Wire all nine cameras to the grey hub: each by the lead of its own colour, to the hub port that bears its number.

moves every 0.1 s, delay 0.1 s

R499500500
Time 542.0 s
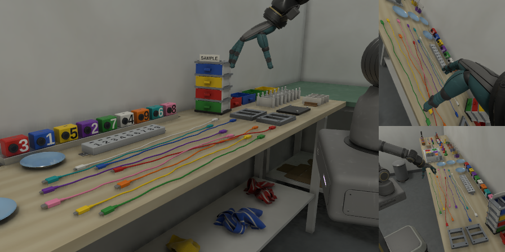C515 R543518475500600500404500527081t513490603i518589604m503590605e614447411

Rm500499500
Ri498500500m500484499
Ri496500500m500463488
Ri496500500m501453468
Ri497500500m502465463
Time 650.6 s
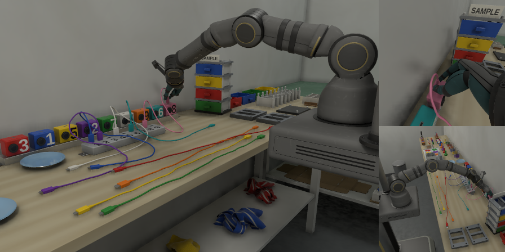C515 R481558574451577541564500577004t512527605i513551606m505536562e544494486

R501501500t502514495i503485494m500500499
R501502500t503524489i505476487m501500497
R501503500t503527487i505474485
R500504501t503528487i505474486m500500497
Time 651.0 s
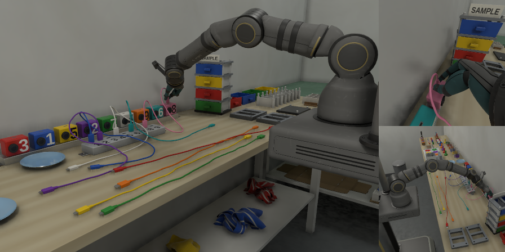C515 R481558574451577541564500577001t513529604i514548605m505536560e544494486

R500506501m500500497
R499506502
R499507502m500500497
hold
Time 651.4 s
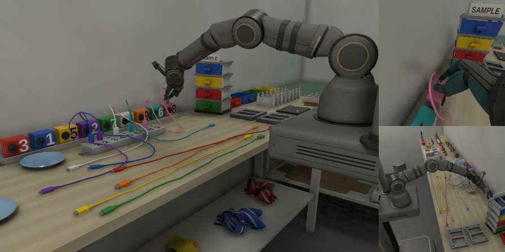C515 R480559574450576541563500577001t513529604i513548605m505537557e544495487

R500507501
R502507499m500500498
R504507497
hold
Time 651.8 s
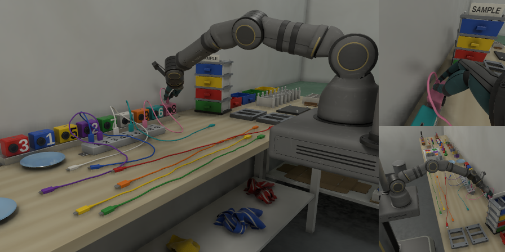C515 R481559575450576541563500577001t514529604i513548605m505537554e544495487

Rm500501499
R499507501
R497505503
R496505503
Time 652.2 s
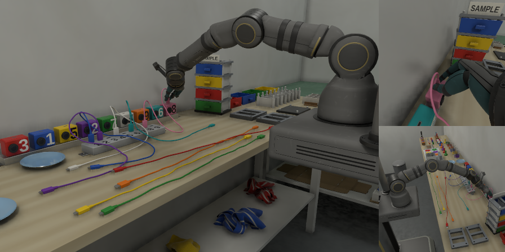C515 R481559574450576541564499577001t514529604i513548605m506538553e544494486

R498505502
R500505499
R502506498
R503506497
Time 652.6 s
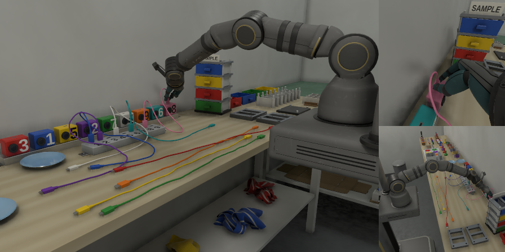C515 R481559574450576541564500577001t514529604i513548605m506538553e544496487

R502506498
R500506500
R498506501
hold
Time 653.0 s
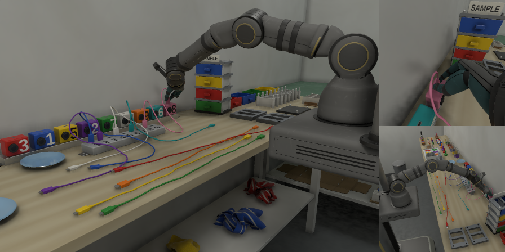C515 R481560574450576541564500577001t515529604i513548605m506538553e544495486

hold
R499506500
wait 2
R501507499t500527487
R502507498
hold
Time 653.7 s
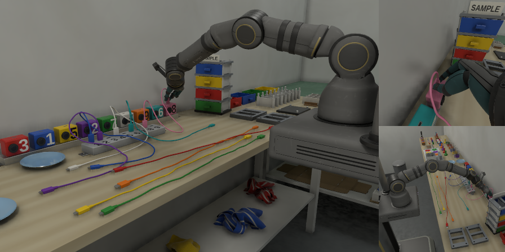C515 R481560574450576541564500577001t514529604i513548605m506538553e544495486

R501507499
R499507501
R498507502
R497507502
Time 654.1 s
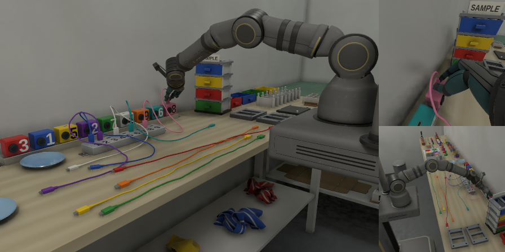C515 R481560574450576542564499577001t514529604i513548605m506538553e544495486

hold
R500508500
R501508499
hold
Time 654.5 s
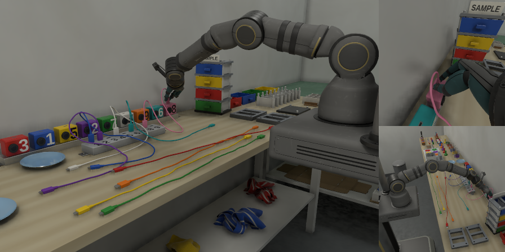C515 R481560574450576542564500577001t514529604i513548605m506538553e544496487

hold
R500508500
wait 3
R499508501
R498508502
hold
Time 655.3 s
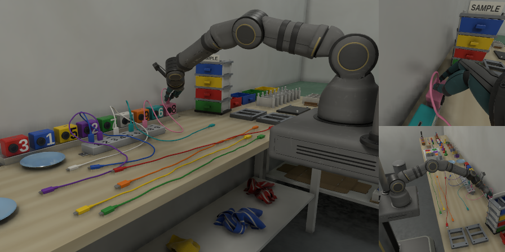C515 R481560574450576542564500577001t514529604i513548605m506538553e544495487

R498508502499499499500
R500508500
R502508499
hold
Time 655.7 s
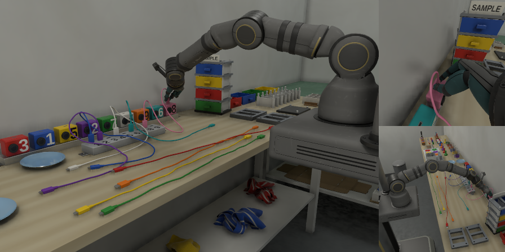C515 R481560574450576541563500578001t514529604i513548605m506538553e544495487

hold
R500508500
R499508501
Rt499527487i505473485
hold
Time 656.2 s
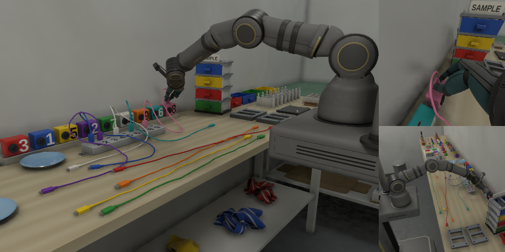C515 R481560574450576541563499578001t514529604i513548605m506538553e544495487

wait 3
R499508501
R498508502
hold
hold
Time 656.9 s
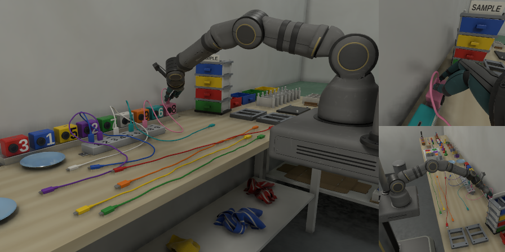C515 R481560574450576541563499578001t514529604i514548605m506538553e544495487

R500508500
R502508499
hold
hold
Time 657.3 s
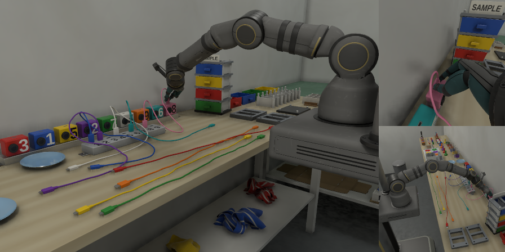C515 R481560574450576541563500578001t513529604i514548605m506538553e544495487

R500508501
R499508502
hold
hold
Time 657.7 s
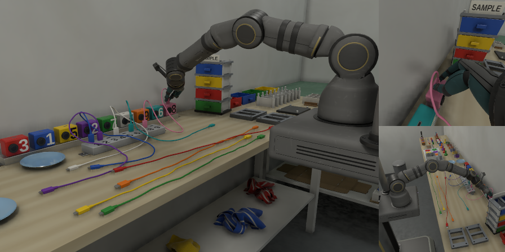C515 R481560574450576541563499578001t513529604i514548605m506538553e544495487

R500508501
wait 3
R500504500t500521491i503479490
R500500500500500500500t500507498i501493498
R500499500t500499500i500501500
R500498500t500499500i500501500
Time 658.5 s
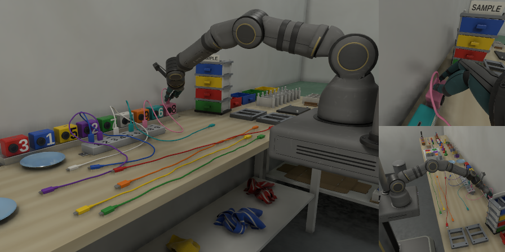C515 R481560574450576541563500578002t514529604i514548605m506538553e544495487

R501497499t500499500i500501500
R503496498t500498500i500502500
R505493497t500497500i500503500
R506491496499500500500
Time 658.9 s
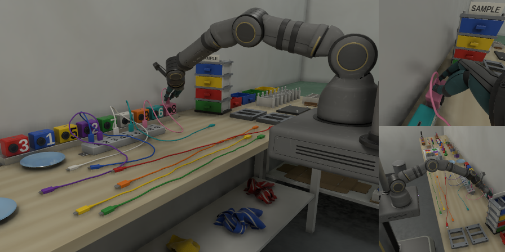C515 R481559574450576541563499578006t514526604i514551606m506538553e544493486

R507491495m500500502
R505492496i499501500m500499505
R504495497i499501500m500499506
Rt499500500i499501500m500499506
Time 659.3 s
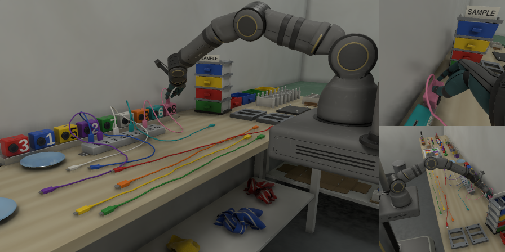C515 R483557573450577540563500578009t513524604i514554605m506537555e545489485

Rm500499503
Rm500500502
Rm500500502
hold
R500500501t500499500i499501500m500501501
R499501502
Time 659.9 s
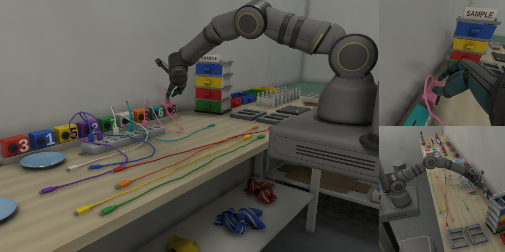C515 R483556572450577540563500578009t513524604i513555605m506536562e545488484

R497502503i500501500
R496504504
R495505504
R495506505
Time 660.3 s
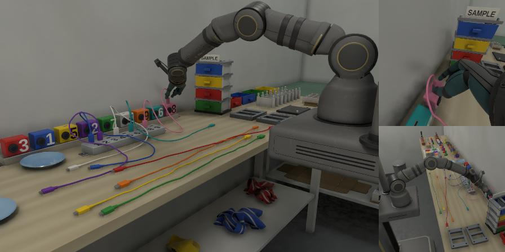C515 R482557573450577540563500578011t512523604i513556606m506537562e545490485

R495505505
hold
R498502502
hold
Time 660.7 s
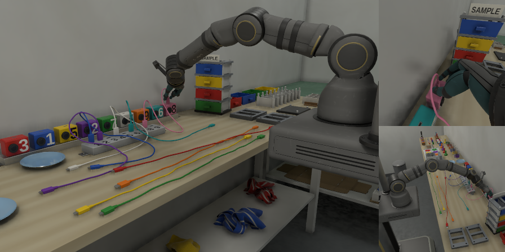C515 R481558574450577540563500578011t512523604i513556606m506537562e545493487

hold
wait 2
R501499500t500505500i500495500
hold
Ri500494500
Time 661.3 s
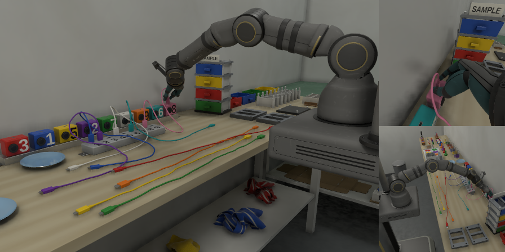C515 R481559574450577540563500578010t513524604i513555606m506537562e544494487

R501500500t500504500i500494500
Rt500504500i500497500
R501501500t500505498i501493497
R500503500t502516494i504482492m500500498e497504497
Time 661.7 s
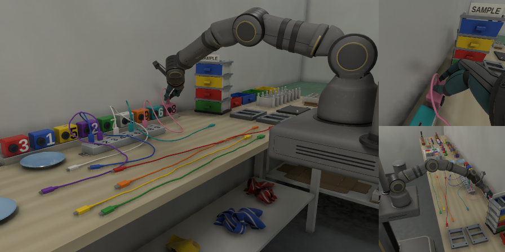C515 R481559574450577540563500578003t513528605i513550606m506537562e544493487

R500504500t503525488i505474486m500500497
R499504501t503527487i503473485
R498505502i501473485m500500497
hold
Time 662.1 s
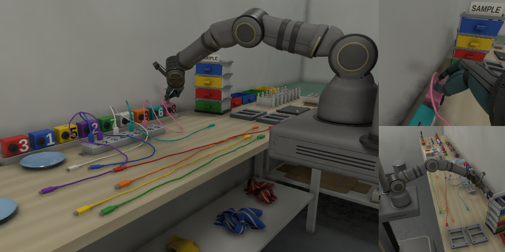C515 R481559574450577541563500578001t514530604i515549605m506537560e544494486

R499507501m500500497
R500507500
R501507499
Rm500500498
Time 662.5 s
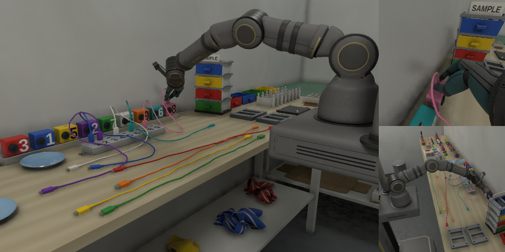C515 R481559574450576541563500578000t513530604i514549605m506537556e544495486

R500507500
hold
Rm500500498
R500508500
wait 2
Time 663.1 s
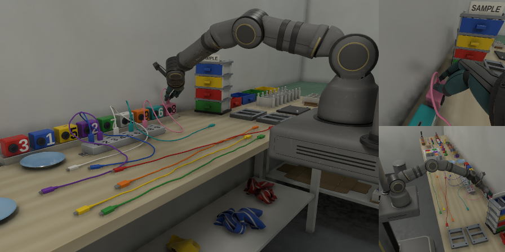C515 R481559574450576541563500578000t514530604i514549605m506537553e544495486

R499507501498502500500
R498507502
R498507503498502500500
hold
R500508500499501500500
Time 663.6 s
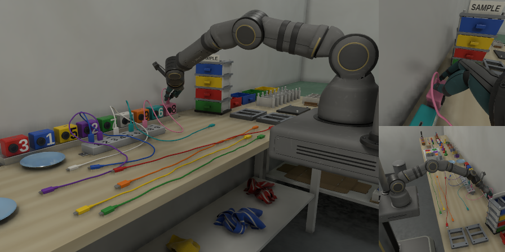C515 R481559574450576541564501577000t514530604i514549605m506537553e544496487

R503508499
hold
R502507499
R500507500
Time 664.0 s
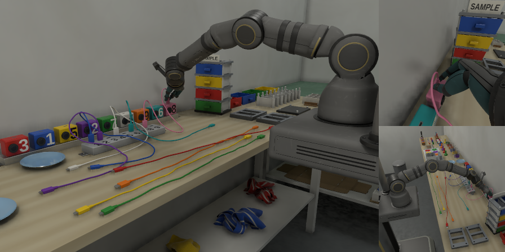C515 R481560574450576541565501576001t514530604i514549605m506537553e544495486

R499507502
hold
hold
hold
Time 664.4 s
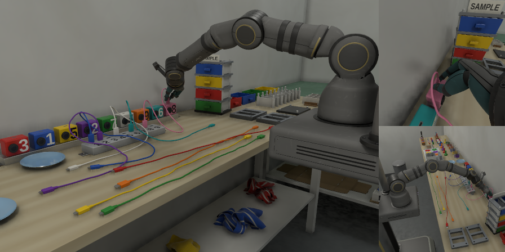C515 R481560574450576541565501576001t514530604i514549605m506537553e544495487

R500507501
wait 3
R499507502498501500500
R498508503498502500500
hold
hold
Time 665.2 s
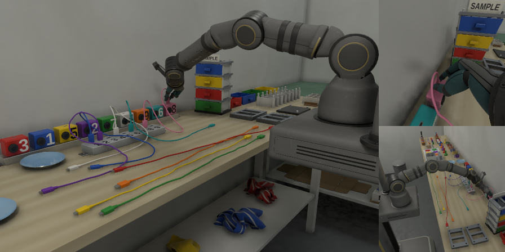C515 R481560574450576541565502576001t514530604i514549605m506537553e544496487

R501508500
R503508499
R503508499499500500500
hold
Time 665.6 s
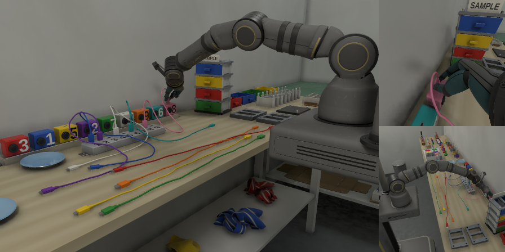C515 R481560574450576541566502575001t514530604i514548605m506537553e544496487

R500507501
R499507502
hold
hold
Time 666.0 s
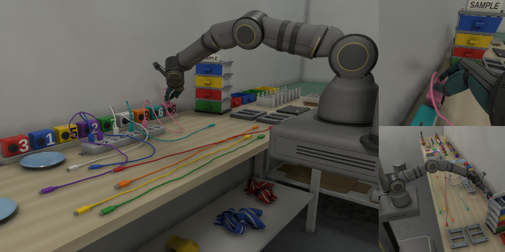C515 R481560574450576541566502575001t514529604i514548605m506537553e544496487

hold
R500507501
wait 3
R501507500498501500500
R502508500498502500500
hold
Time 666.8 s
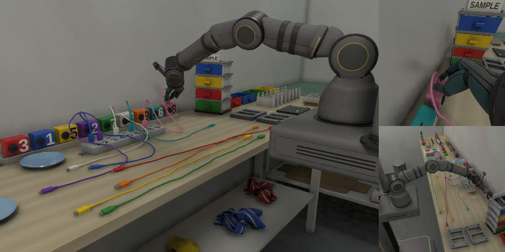C515 R481560574450576541566503575001t514529604i514548605m506537553e544496487

hold
R500507502
R499507503
R498507503
